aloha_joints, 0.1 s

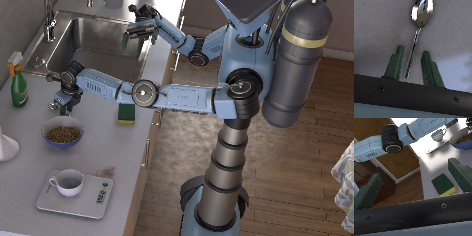R joints 28 24 -3 103 -69 87 -29, 426 -134 233, -4 100 -7, 93 1 -37, 110. L joints 72 -5 -43 22 -139 78 -6, 655 87 23, 18 -10 -98, -44 -90 1, 29. Torso joints 341. Camera 163 1585 1371, 3 -76 -65, -99 -13 10
[1.262, -0.087, -0.749, 0.389, -2.427, 1.357, -0.110, 0.27, 0.490, 0.418, -0.045, 1.795, -1.202, 1.512, -0.515, 1.00, 0.341]

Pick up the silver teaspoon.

[1.265, -0.098, -0.750, 0.354, -2.425, 1.334, -0.123, 0.27, 0.490, 0.418, -0.045, 1.795, -1.202, 1.512, -0.515, 1.00, 0.341]
